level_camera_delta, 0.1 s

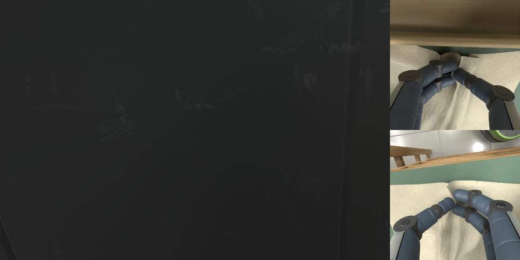R -2 614 808, 0 100 0, -72 -1 -69, 0, tips 0 -10 143, 12 7 145, -12 2 145. L -148 619 992, -1 100 0, 72 1 70, 0, tips 0 6 142, 12 -6 144, -12 -6 144. Base. Camera 635, -4 35 94, 99 12 0

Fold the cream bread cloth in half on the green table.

R501482500500500500501t500502499i500500499m500497499 L500481500500500500500t500493497i500508497m500504498 B500500500
